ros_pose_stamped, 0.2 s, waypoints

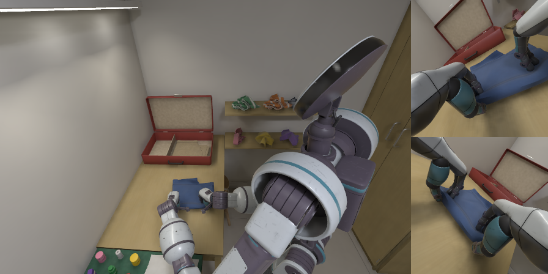R 497 108 27, 19 -5 -98, 94 -27 20, 35, tips 21 26 153, 30 80 155, 6 82 155. L 615 240 27, 18 -13 -97, -79 58 -23, 27, tips 21 -32 153, 30 -79 155, 6 -81 155. Base. Camera -101 600 1056, 62 -55 -56, -69 -72 -6
right_pose: {position: {x: 0.4966, y: 0.1080, z: 0.0274}, orientation: {x: 0.795, y: 0.599, z: 0.061, w: 0.078}}
right_gripper: {position: 0.0346}
right_thumb: {thumb_x: 0.0212, thumb_y: 0.0260, thumb_z: 0.1535}
right_index: {index_x: 0.0299, index_y: 0.0803, index_z: 0.1552}
right_middle: {middle_x: 0.0057, middle_y: 0.0817, middle_z: 0.1547}
left_pose: {position: {x: 0.6151, y: 0.2397, z: 0.0271}, orientation: {x: -0.449, y: 0.886, z: -0.101, w: 0.051}}
left_gripper: {position: 0.0273}
left_thumb: {thumb_x: 0.0214, thumb_y: -0.0322, thumb_z: 0.1535}
left_index: {index_x: 0.0298, index_y: -0.0791, index_z: 0.1547}
left_middle: {middle_x: 0.0057, middle_y: -0.0807, middle_z: 0.1546}
base: {forward: 0.0000, left: 0.0000, turn_left: 0.000}

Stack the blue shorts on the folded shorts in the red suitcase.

right_pose: {position: {x: 0.5005, y: 0.1070, z: 0.0245}, orientation: {x: 0.793, y: 0.597, z: 0.073, w: 0.096}}
right_gripper: {position: 0.0234}
right_thumb: {thumb_x: 0.0212, thumb_y: 0.0320, thumb_z: 0.1535}
right_index: {index_x: 0.0299, index_y: 0.0733, index_z: 0.1552}
right_middle: {middle_x: 0.0057, middle_y: 0.0757, middle_z: 0.1547}
left_pose: {position: {x: 0.6184, y: 0.2375, z: 0.0243}, orientation: {x: -0.447, y: 0.883, z: -0.126, w: 0.061}}
left_gripper: {position: 0.0184}
left_thumb: {thumb_x: 0.0214, thumb_y: -0.0372, thumb_z: 0.1535}
left_index: {index_x: 0.0298, index_y: -0.0741, index_z: 0.1547}
left_middle: {middle_x: 0.0057, middle_y: -0.0757, middle_z: 0.1547}
